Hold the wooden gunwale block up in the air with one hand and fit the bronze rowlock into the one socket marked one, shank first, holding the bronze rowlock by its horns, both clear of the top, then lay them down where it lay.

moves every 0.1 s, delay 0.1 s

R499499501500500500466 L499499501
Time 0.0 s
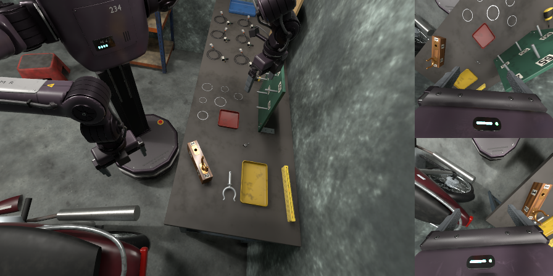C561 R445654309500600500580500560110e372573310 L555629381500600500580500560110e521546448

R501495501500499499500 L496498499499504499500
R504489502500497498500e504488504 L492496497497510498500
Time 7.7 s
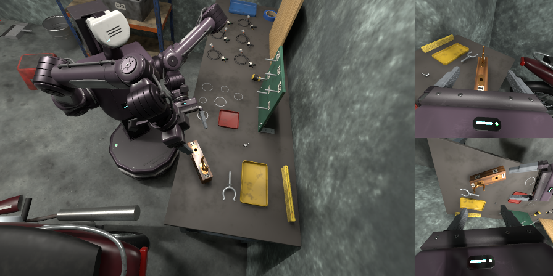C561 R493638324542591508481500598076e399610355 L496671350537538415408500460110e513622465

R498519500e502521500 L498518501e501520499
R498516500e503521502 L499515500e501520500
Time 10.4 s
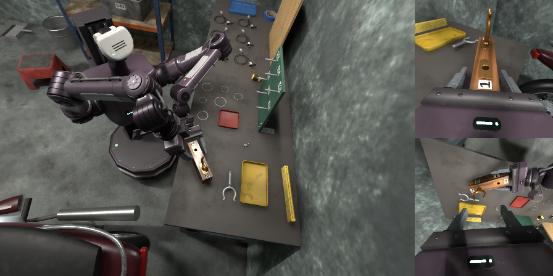C561 R493649324541591508481500598076e400622356 L503701338537537415408500460076e522642450

hold
L499499501500500500460
L499499501500500500460
L499500500500500500460
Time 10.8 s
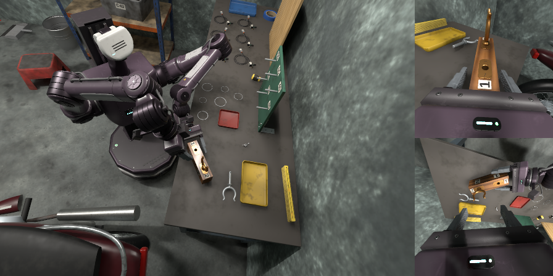C561 R493649323541591508481500598076e400622356 L503701338537537415408500460076e522642450

hold
L498499500
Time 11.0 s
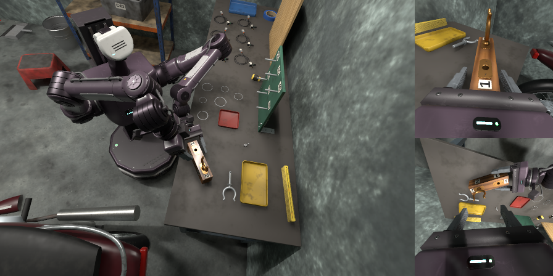C561 R493649324541591508481500598076e400622356 L503701338537537415408500460076e522642450

L498499500500500499460
L499499501500500499460
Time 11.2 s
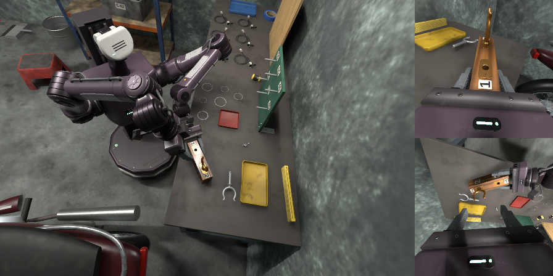C561 R493649323541591508481500598076e400622356 L503701338537537415408500460049e522642450

L499499501500500500490
L498495501500500500490
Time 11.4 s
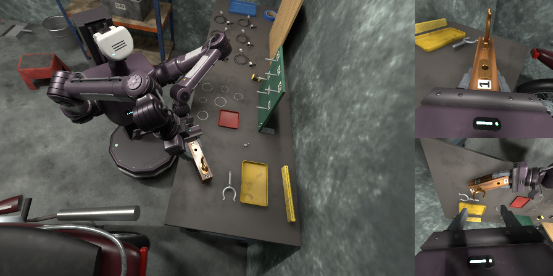C561 R493649323541591508481500598076e400622356 L503701338537537415408500460045e522642450

L496488501500501500490
L492478501500504499500
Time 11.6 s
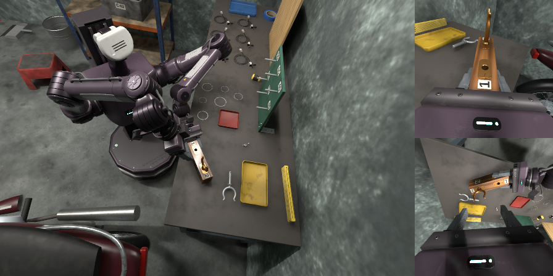C561 R493649323541591508481500598076e400622356 L502700338537538415408500460045e522642450

L487468501498506499500
L480466502497508499500e500503518
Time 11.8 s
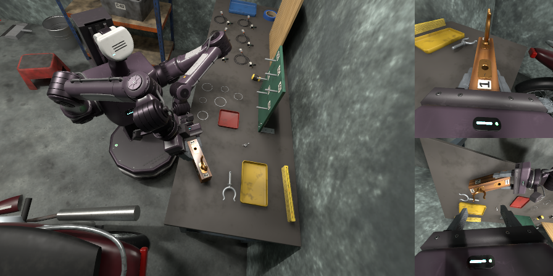C561 R493649323541591508481500598076e400622356 L502698339535539415408500462045e521641453

L475469503497510499500
L477475503498510499500
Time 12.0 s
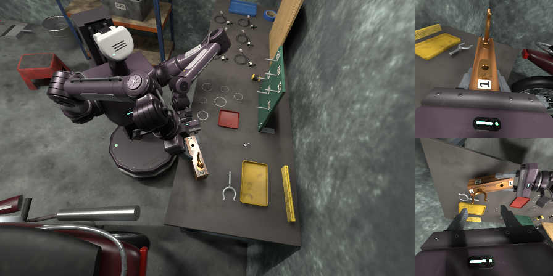C561 R493649324541591508481500598076e400622356 L499691339531539413406500467045e521641457

L481481502498508499500
L487489501499505500500
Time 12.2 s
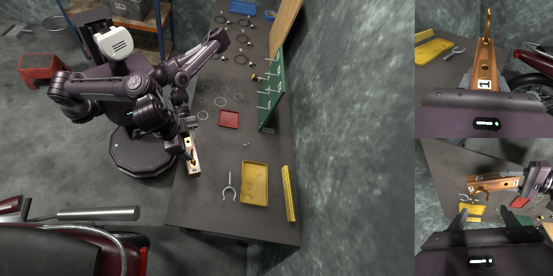C561 R493649324541591508481500598076e400622356 L493686340523538410403500475045e521642461

L493494501
hold
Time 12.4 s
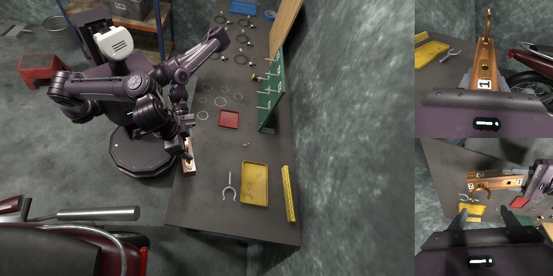C561 R493649324541591508481500598076e400622356 L489682340518538409402500481045e521642462

hold
R500507499500499500500 L499498500498500499500
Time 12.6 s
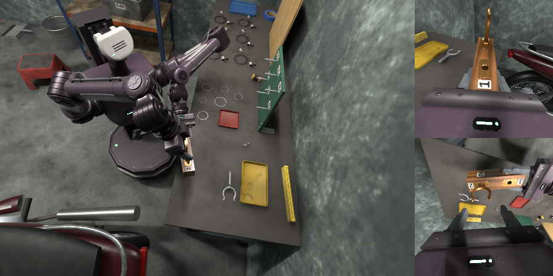C561 R493649323541591508481500598076e400622356 L489682340518538409402500481045e521642463

R501515497
R501523497500499500500
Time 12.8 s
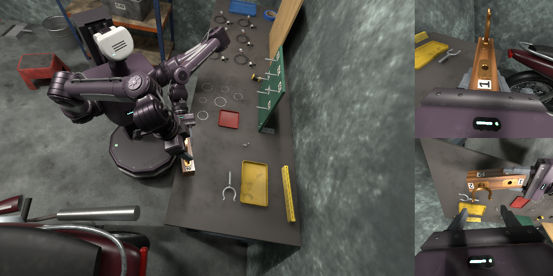C561 R493649323541591508481500598076e400622355 L489682340518538409402500481045e521642462

R500527499
R498526500
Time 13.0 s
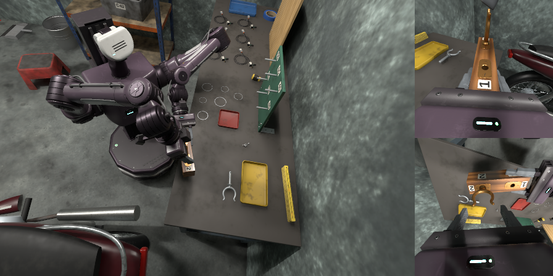C561 R494655322541591509479500598076e398623352 L489682340518538409402500481045e521642462

R498521500
R498515501
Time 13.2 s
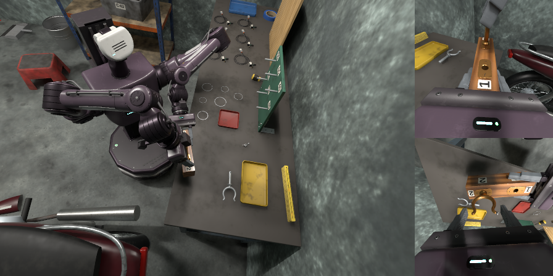C561 R494662322541591509479500598076e396625347 L489682340518538409402500481045e521642462

R498511501
R498506501
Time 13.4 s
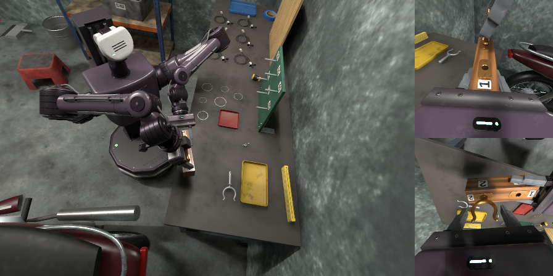C561 R494665322541591509479500598076e395626344 L489682340518538409402500481045e521642462

hold
hold
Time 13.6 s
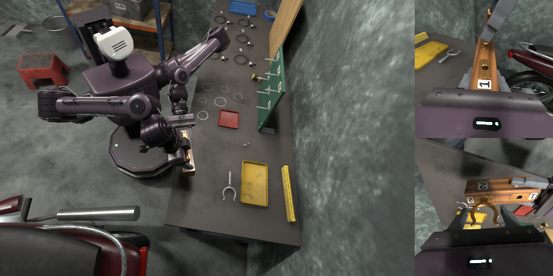C561 R494667322541591509479500598076e394627343 L489682340518538409402500481045e521642462

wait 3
R499499500
hold
L498497501498500500500
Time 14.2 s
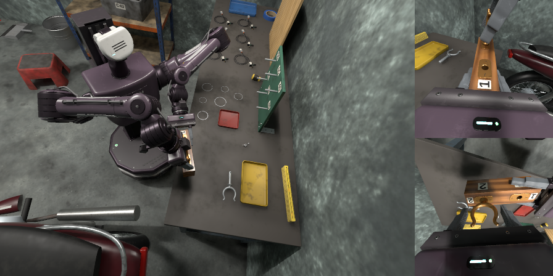C561 R494667322541591509479500598076e394627343 L489682340518538409402500481045e521642462

hold
hold
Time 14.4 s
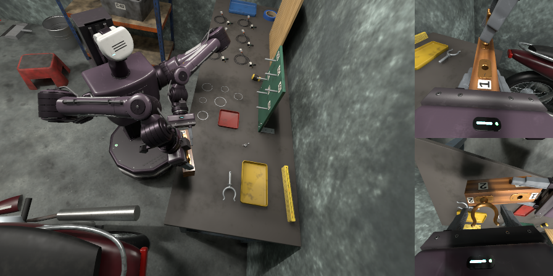C561 R494667322541591509479500598076e394627343 L489682340518537409402500481045e521642463

R499499501500500500460
R499499501500500500460
R498499501500500500460
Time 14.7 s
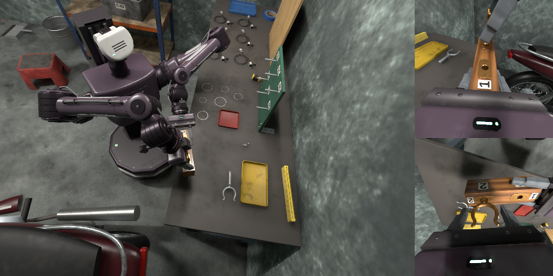C561 R494667322541591509479500598076e394627343 L489682340518537409402500481045e521642463

hold
hold
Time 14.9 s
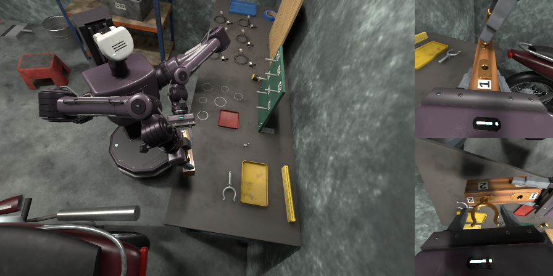C561 R495667322541591509479500598076e394627343 L489682340518537409402500481045e521642463

R499500500500500500460
R499499500500500500490
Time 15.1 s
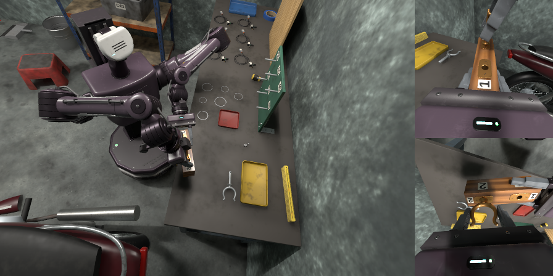C561 R494667322541591509479500598059e394627343 L489682340518537409402500481045e521642463

R499495500500500500490
R498490500500500500490
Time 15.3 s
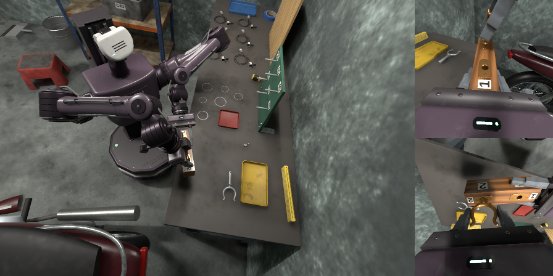C561 R494667322541591509479500598059e395627344 L489682340518537409402500481045e521642463

R498482500 L498499501499500499500
R498476500
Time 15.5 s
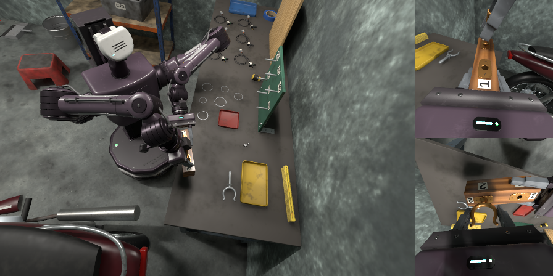C561 R495666322540591509479500598059e395626345 L489681340518536409402500481045e521642463

R499474500
R499473500
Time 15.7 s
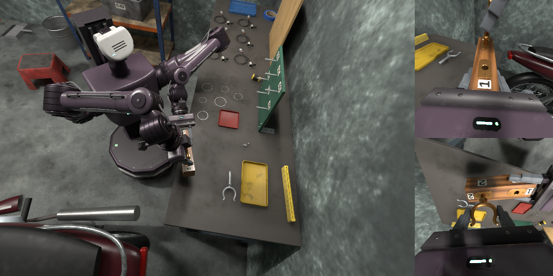C561 R494661322540591510479499598059e398625348 L489681340518536408402500481045e521642462

R499475500
R498481501
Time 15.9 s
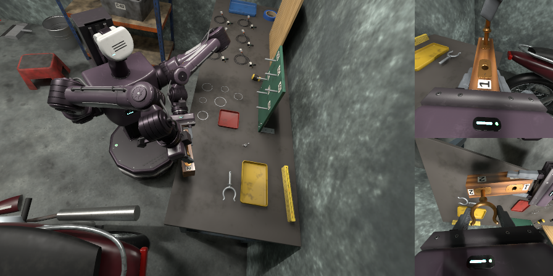C561 R495657322540591510479499598059e400624353 L489681340518535408402500480045e521642462

R497486504
R496490509
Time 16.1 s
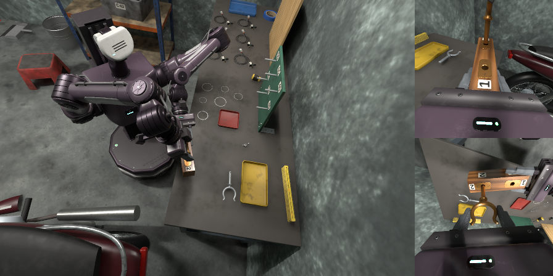C561 R495651322540591509479499598059e402623356 L489682340518537409402500481045e521642462

R495494517
R493497523
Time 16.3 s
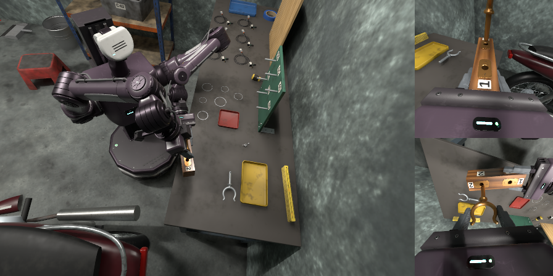C561 R494649324541591509479499598059e402623357 L489682340518537409402500481045e521642462

R492499527
R492500529
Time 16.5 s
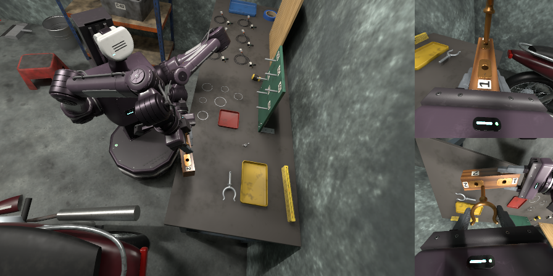C561 R493648329541591509479500598059e400621358 L489682340518537409402500481045e521642462

R492502527
R493503524
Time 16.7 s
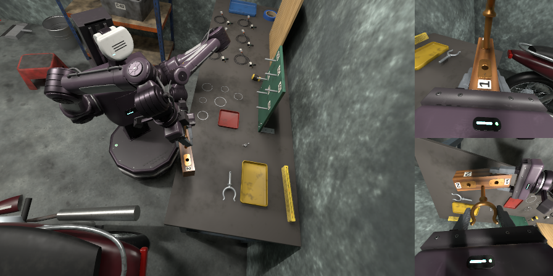C561 R492649335541591509479500598059e396620357 L489682340518537409402500481045e521642462

R494504519
R495504512
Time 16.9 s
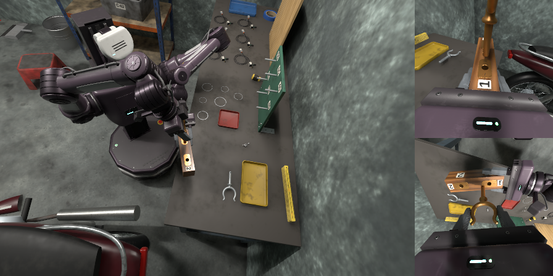C561 R491649341541591509479500598059e394620356 L489682340518537409402500481045e521642462

R497502506
R498500503
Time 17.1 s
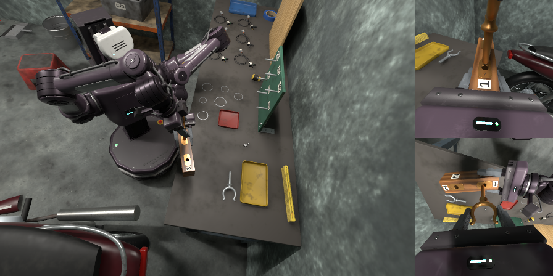C561 R490651344541591509479500598059e392620354 L489682340518537409402500481045e521642462

hold
hold
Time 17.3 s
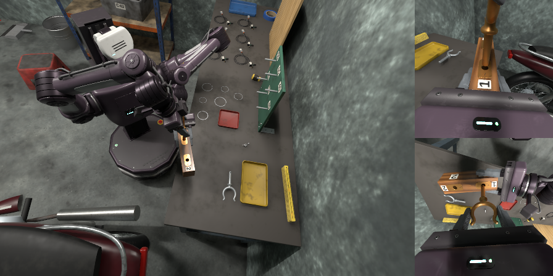C561 R490651344541591509479499598059e392620354 L489682340518537409402500481045e521642462

R498499500
hold
R498499500500500499500
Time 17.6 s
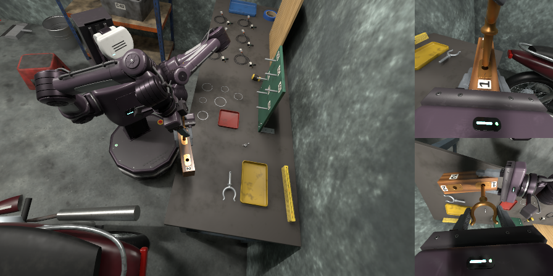C561 R490651344541591509479499598059e392620354 L489682340518537409402500481045e521642462

R497500501500500498500
R497501501501500498500
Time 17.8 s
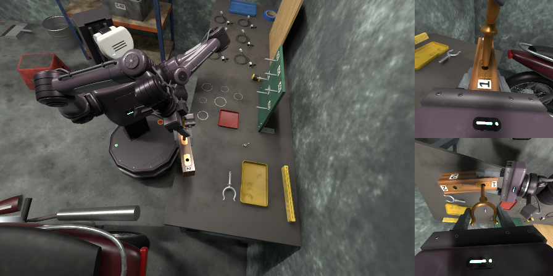C561 R490651344541591509479500598059e392620354 L489682340518537409402500481045e521642462

R497502501501500498500
R498503501500500499500
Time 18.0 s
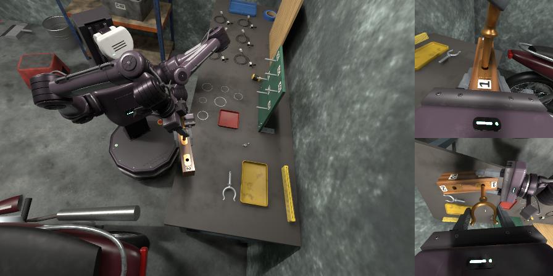C561 R490652344543590510479499598059e390621351 L489682340518537409402500481045e521642462

R498503501
R498505501e497501497
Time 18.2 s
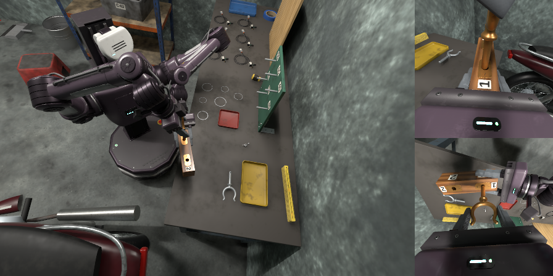C561 R490653344543590510479500598059e389621350 L489682340518537409402500481045e521642462

R499508500
R498511500
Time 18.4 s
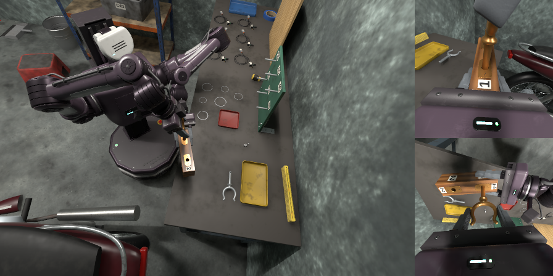C561 R490654345543590509479500598059e388621349 L489682340518537409402500481045e521642462

R498514500
R498516501
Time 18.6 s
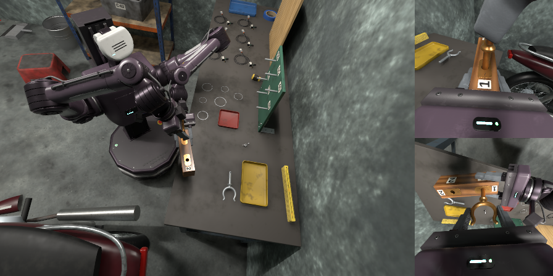C561 R490657344543590509479500598059e387622347 L489682340518537409402500481045e521642462

R498516501
R499514501
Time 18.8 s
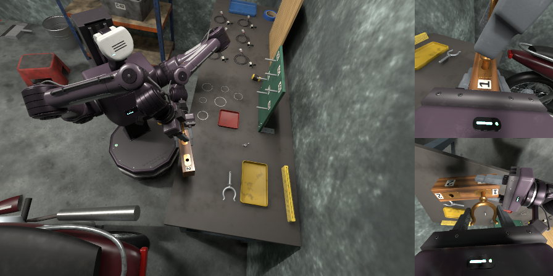C561 R490660345543590509479500598059e387624344 L489682340518537409402500481045e521642462

R499511501
R498507501
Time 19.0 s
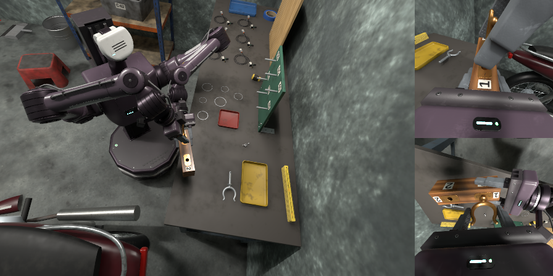C561 R490664345543590509479500598059e386625342 L489682340518537409402500481045e521642462

R498503500
R498501500
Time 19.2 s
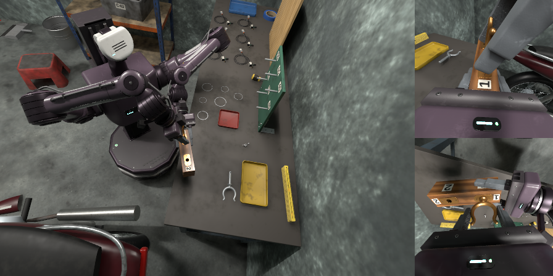C561 R490666345543590509479500598059e386626340 L489682340518537409402500481045e521642462

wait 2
R499500501500500500515
hold
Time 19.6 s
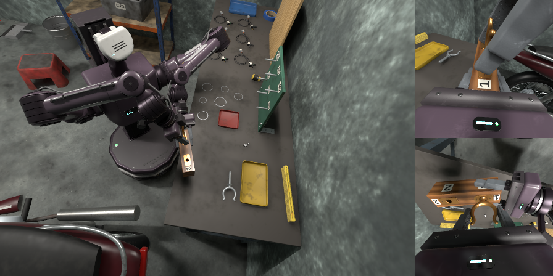C561 R490666345543590510479499598059e385626340 L489682340518537409402500481045e521642462

hold
hold
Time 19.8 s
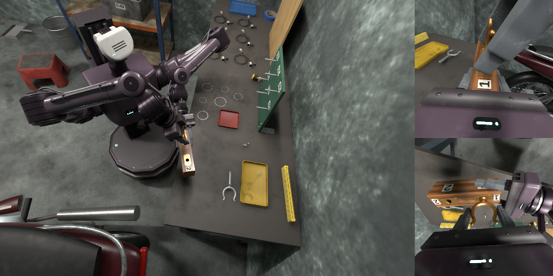C561 R490666345543590510479499598067e386626340 L489682340518537409402500481045e521642462

hold
hold
R498497500
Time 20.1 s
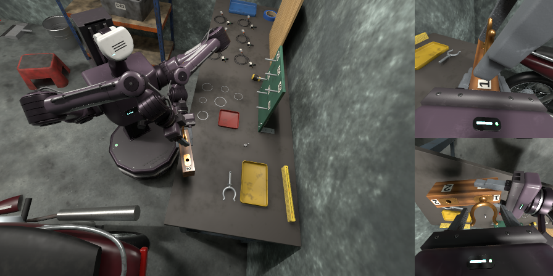C561 R490666345543590510479499598074e386626340 L489682340518537409402500481045e521642462

R498487500
R498475500
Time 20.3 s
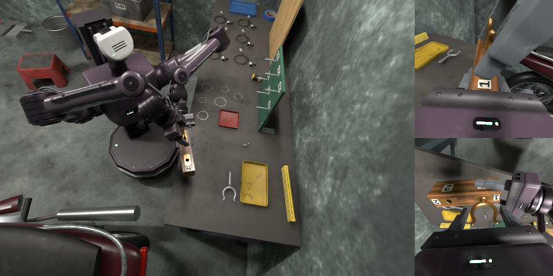C561 R490665344543590510479499598074e386626340 L489682340518537409402500481045e521642462

R497463497
R495456492 L500499501
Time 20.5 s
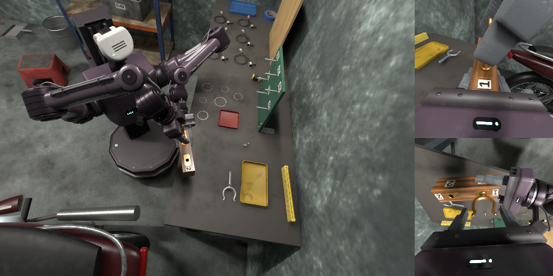C561 R490659344543590510479499598074e387624343 L489682340518537409402500481045e521642462

R489464480 L508505500499496500500
R483478469500500500536e499492517 L518512499499492500500
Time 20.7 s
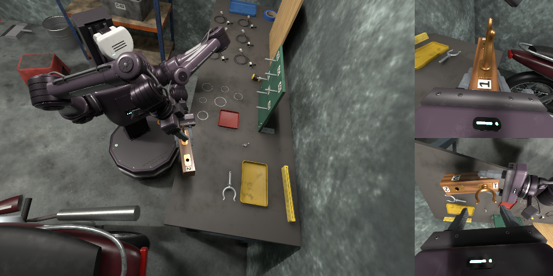C561 R489651343543590510479499598074e389621351 L489682340518537409402500481045e521642462

R484488469 L523520498499489500500
R488492478 L523524498499488500500
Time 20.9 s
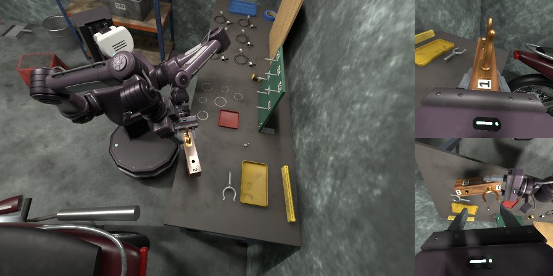C561 R484645334543590510479499598074e389619355 L495686340525537410404500473045e521642461

R493496490 L516525500499491500500
L508521501499495499500e504504484
